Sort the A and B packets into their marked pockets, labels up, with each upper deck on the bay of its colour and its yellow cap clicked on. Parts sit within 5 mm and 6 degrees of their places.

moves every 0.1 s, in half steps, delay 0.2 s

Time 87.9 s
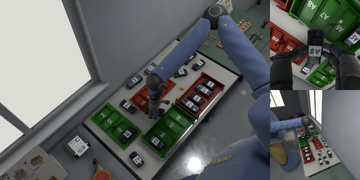C557 R521822415502600510470510405047t500465676i515534678m485535678e591690470

R610492486511544491500e507454490
R600510487510540490500e489446480
R581528490508534491500e479466482
R559544491506526492500e482508496
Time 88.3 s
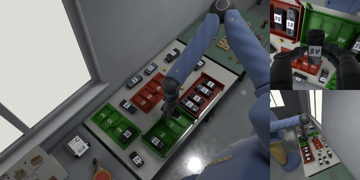C557 R546820412511598516442519421047t500465676i515534678m485535678e593680468

R540560494503516494500e482544504
R524568496503510497500e486560511
R511552497e487548507
R504530496
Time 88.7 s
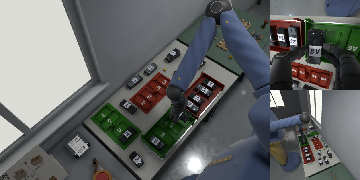C557 R555833412516597518432524431047t500465676i515534678m485535678e589686468

R501510496
hold
hold
hold
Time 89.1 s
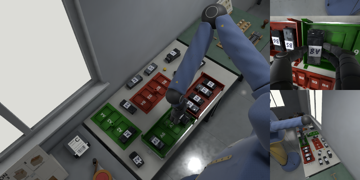C557 R556837412517597518432524431047t500465676i515534678m485535678e587690468

hold
R497500497
R496502499499498499500
R496504499
R496506499
